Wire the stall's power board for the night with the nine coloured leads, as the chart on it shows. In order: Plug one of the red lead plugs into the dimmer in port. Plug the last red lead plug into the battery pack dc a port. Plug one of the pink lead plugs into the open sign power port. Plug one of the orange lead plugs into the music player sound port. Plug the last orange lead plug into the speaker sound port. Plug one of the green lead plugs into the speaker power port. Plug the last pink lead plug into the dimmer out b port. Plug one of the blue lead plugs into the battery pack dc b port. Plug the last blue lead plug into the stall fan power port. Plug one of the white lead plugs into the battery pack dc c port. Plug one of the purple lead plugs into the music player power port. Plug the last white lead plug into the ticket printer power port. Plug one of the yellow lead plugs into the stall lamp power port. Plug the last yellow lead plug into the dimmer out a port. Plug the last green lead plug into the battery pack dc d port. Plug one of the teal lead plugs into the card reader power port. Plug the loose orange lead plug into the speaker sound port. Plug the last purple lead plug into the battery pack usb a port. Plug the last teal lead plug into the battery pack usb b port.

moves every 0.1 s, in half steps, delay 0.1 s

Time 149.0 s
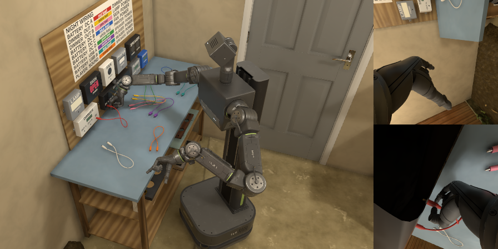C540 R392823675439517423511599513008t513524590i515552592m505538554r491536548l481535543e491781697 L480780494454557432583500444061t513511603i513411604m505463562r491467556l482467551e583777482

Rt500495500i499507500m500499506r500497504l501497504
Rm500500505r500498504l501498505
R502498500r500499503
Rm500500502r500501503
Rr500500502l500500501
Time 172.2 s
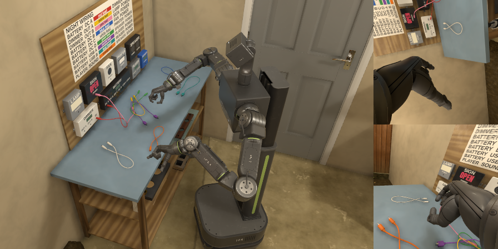C540 R467789641476583450409462481009t515524590i515555592m505536562r492534555l483533550e550754721 L477780514438557446566500424061t513511603i513411604m505463562r491467556l482467551e572777476

hold
hold
hold
hold
hold
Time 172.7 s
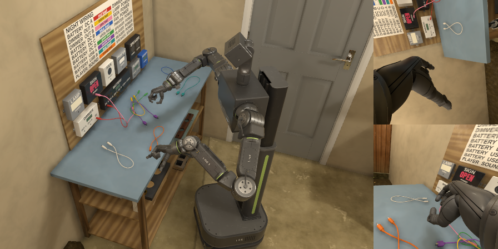C540 R466790641476583450409462481009t515524590i515555592m505536562r492534555l483533550e550754721 L476780515438557446566500425061t513511603i513411604m505463562r491467556l482467551e572776476

hold
hold
hold
R504498499
hold
hold
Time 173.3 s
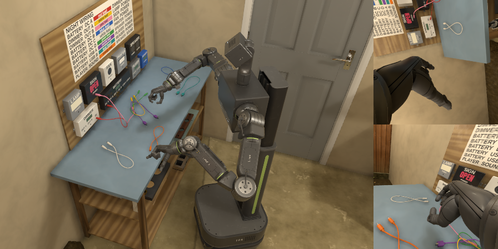C540 R466790641476583450409462481009t515524590i515555592m505536562r492534555l483533550e550754721 L476780515438557446566500425061t513511603i513411604m505463562r491467556l482467551e572776476

R502504498500502500500
R501510496500504500500
R500522490500510500500
R496536482500514498500
R494554466501518494500
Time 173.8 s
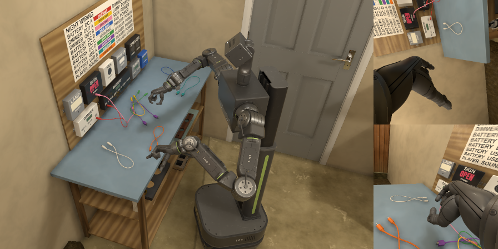C540 R466791640475583450409463483009t515524590i515555592m505536562r492534555l483533550e550756720 L476780514438557446566500425061t513511603i513411604m505463562r491467556l482467551e572776476

R494570446501520487500
R497586423504520481500
R501596407506518474500
R509596404507516470500
R516590408507514468500
